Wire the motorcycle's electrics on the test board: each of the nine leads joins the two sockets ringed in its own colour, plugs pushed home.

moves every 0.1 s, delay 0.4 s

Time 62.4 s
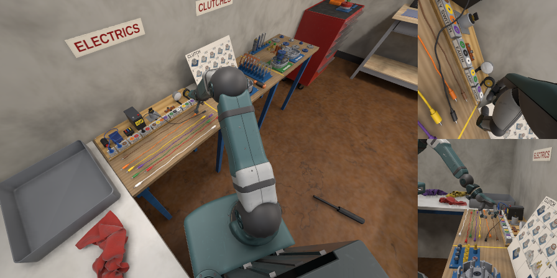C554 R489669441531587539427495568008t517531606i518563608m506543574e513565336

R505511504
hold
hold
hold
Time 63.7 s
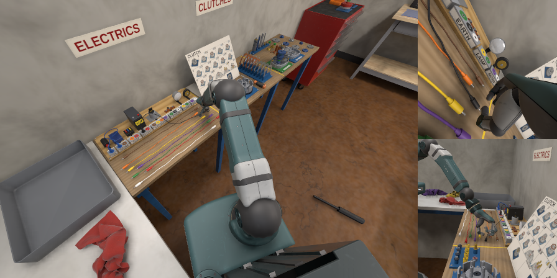C554 R496689444527593524440497580008t517531606i518563608m506543574e516581346

hold
R500500500
hold
Rt500505500i500495500
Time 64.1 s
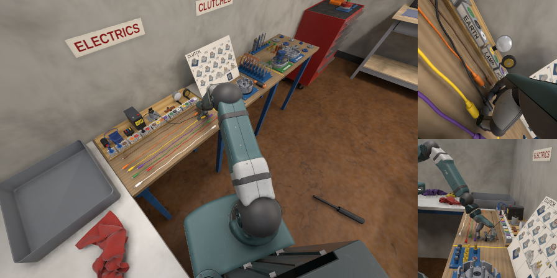C554 R495695443526594523441497581008t517531606i518563608m506543574e515585347

hold
Ri500495500
Ri500495500
Rt501500498i501497498
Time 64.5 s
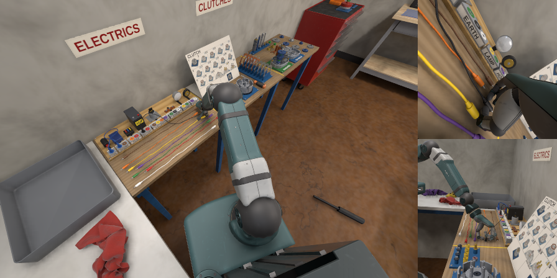C554 R494695443526594523441497581008t517531606i518563608m506543574e515585347

Rt501508495i502490494m500500498
Rt502516490i503485489m500500497
Rt502517490i503485490m500500497
Rt502514492i503486492m500500497
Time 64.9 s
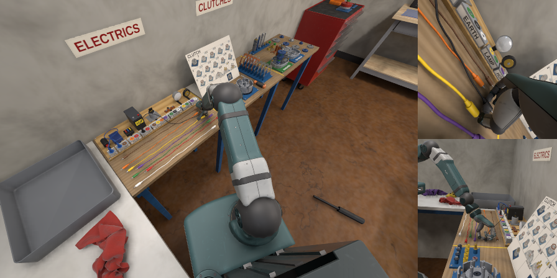C554 R494695443526594523441497581001t517535607i518558608m506543574e515585347

Rt501509496i501490495m500500497
Rt501507497i501491496m500500497
Rm500500497
Rm500500497
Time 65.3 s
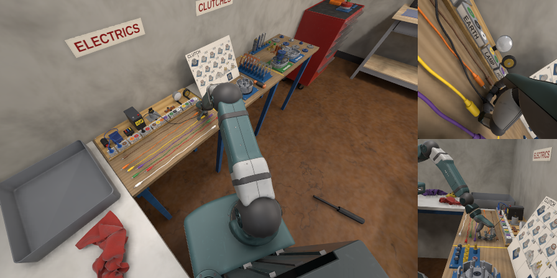C554 R494695443526594523441497581000t518536605i520557607m506543571e515585347

hold
R500498500m500500497
R500487499500501501500
R499475499501504504500
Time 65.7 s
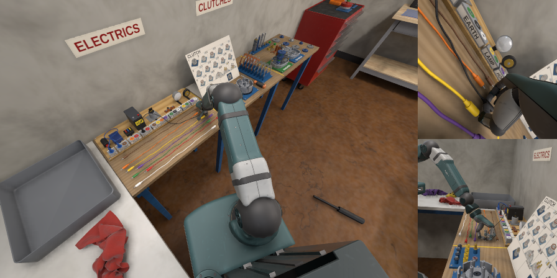C554 R494695443526594523441497581000t518536605i518557608m506543567e515585347

R499465498502511511500m500501499
R498460496503518519500
R497460495504522525500
R496463495505523528500
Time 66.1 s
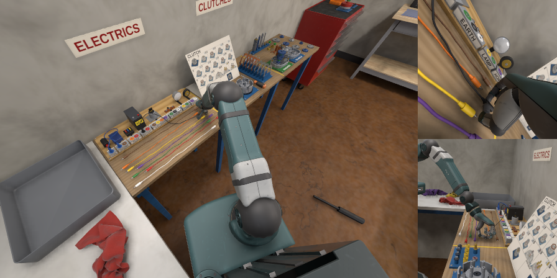C554 R494691442525594523442496581000t518536605i518557608m506543564e515583346

R492468493505522530500
R486473491505520532500m500501499
R479479489504517533500t501509496i502489494
R475487487503515534500i502490494
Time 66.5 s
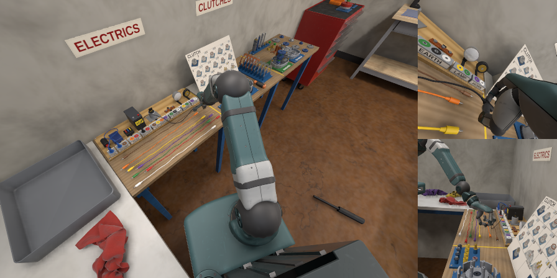C554 R492675441502597525471477593000t518536605i518557608m506544563e517571340

R471494487503513536500i502489493
R469501488502511537500t501508496i502490494
R465506491501509537500t501511495i502489493
R463509495500507537500t502513493i503487491
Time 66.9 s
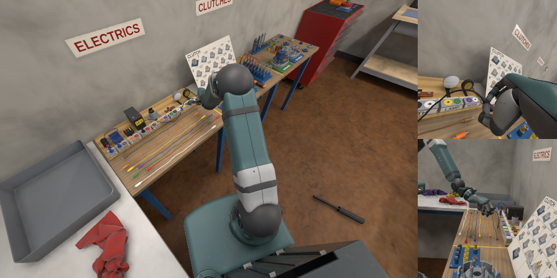C554 R484663437465586536512466593000t518536605i518557608m506545562e516563335

R462512500499505536500t501510495i502489493
R463515503499502533500t502512493i503487491
R465516506499500525500t502514492i504485490
R467516508498499517500t502516491i504483489
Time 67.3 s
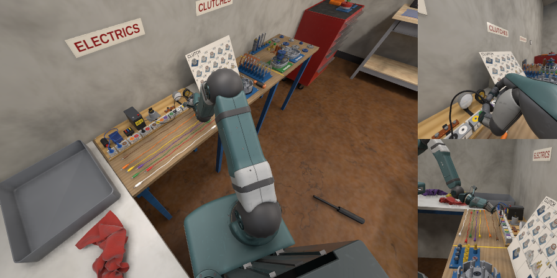C554 R468663433431556546542479588000t518536605i518557608m506545562e511567337

R473513507499498509500t501514492i503485490
R481510506500498503500t502516491i504484489
R491505504
Rt501512494i502488492m500500499
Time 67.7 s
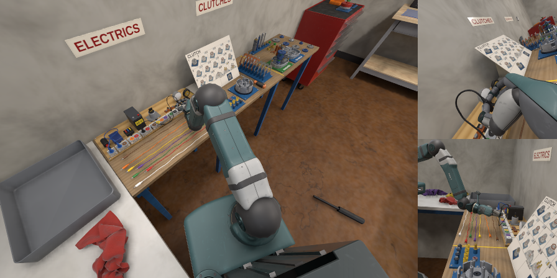C554 R452668435415523548549500587000t518536605i519556608m506545562e502582342

R500499500t501507497i502491495
hold
R500500500
Rm500500501
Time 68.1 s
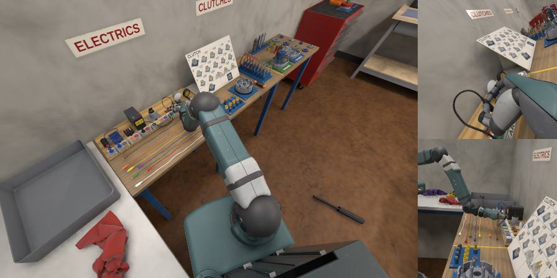C554 R445671438413519546547503588000t518536605i519556608m506545562e498590343

hold
hold
R501505500499500500500
R501510500498500499500
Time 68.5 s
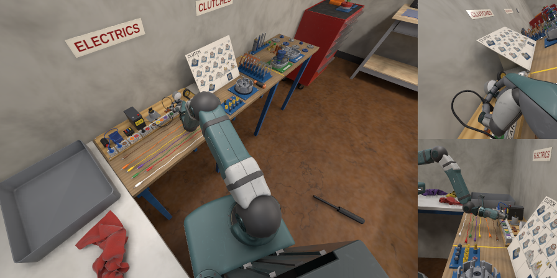C554 R445671438413519546547503588000t518535606i519556608m506545561e498590343

R501511500
R501510500499500499500
R501509500
R501508500
R500508500
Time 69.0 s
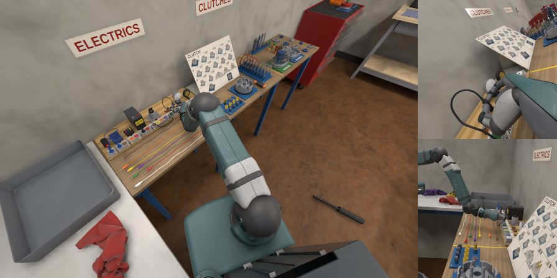C554 R445673438413520545547504588000t518535606i519556608m506545562e498591344

R500508500499500499500
R501505499498500496500
R502502499497499494500
hold
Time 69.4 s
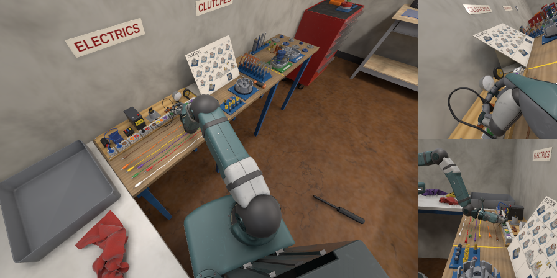C554 R445677438413521545547505588000t518535606i519556608m506545562e498594344

R501501500499500498500
Rt501509496i501490493
Rt502511495i502488492
Rt502513493i503487490
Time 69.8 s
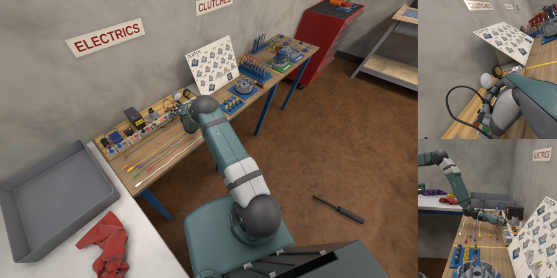C554 R446680437414527544547504588000t518535606i519556608m506545562e498594344

Rt502515492i503485489
Rt502517491i504483488
Rt502518490i504482486
Rt502515492i503484488
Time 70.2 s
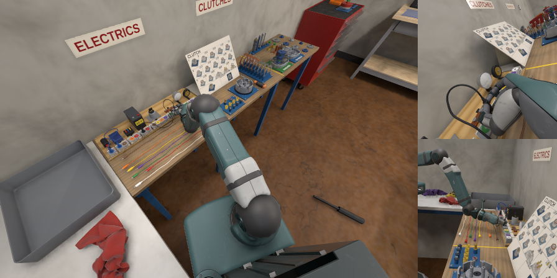C554 R446680438415528544547504588001t518535606i518556608m506545562e498593344

R500501499
R500502499t502519489i504480485
R500506499t503522486i505478482
R501511499502500499500t504524483i506476479
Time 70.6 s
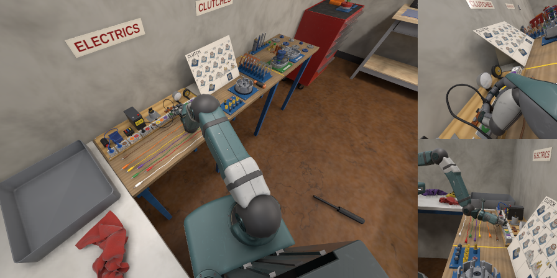C554 R446680437415528544547504588000t518536606i519557608m506545562e498593344

R501513499503499498500t504525482i506475478
R501515498502499498500t503525483
R501514498502500499500
R502513498501500499500t502525482i506476480
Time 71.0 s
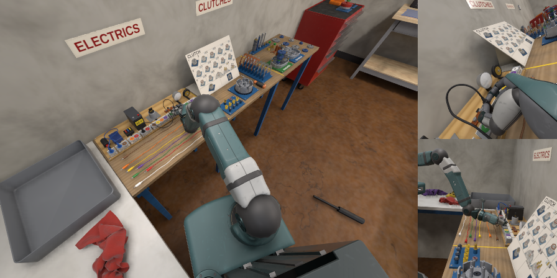C554 R446681438415528544547504588000t518536606i519557608m506545562e498594345

hold
R502513498498500499500
R501509498497500500500
R501505498496501501500
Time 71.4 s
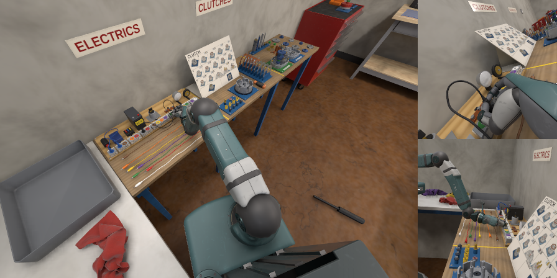C554 R445683438415527545546498589000t520537605i519557608m506545562e497598346

R501503498496501501500
hold
hold
hold
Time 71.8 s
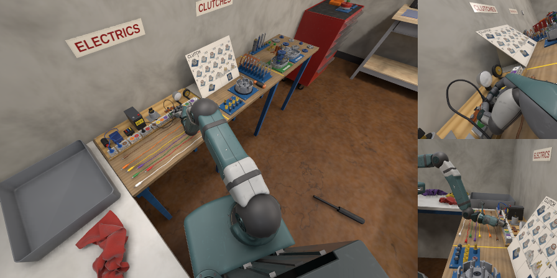C554 R445683438415528545546498589000t521537605i519557608m506545562e497598346

R501502499t501516490i504483489
R502499499t500503499i501496499
R505489497t500498500i500501500
R511477494500501499500t501496501i500504500
R522466490501501493500t500494500i499506498m500499502
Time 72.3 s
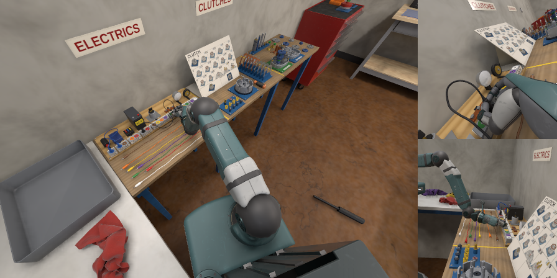C554 R446683438415528544546500589000t520537605i518557608m506545562e498597345

R533465487502500484500t499496500i499506499m500499505
R539471489504498474500t498498500m500499506
R542479492504495466500t498500500i500501500m500500506
R541487495503493463500m500500506
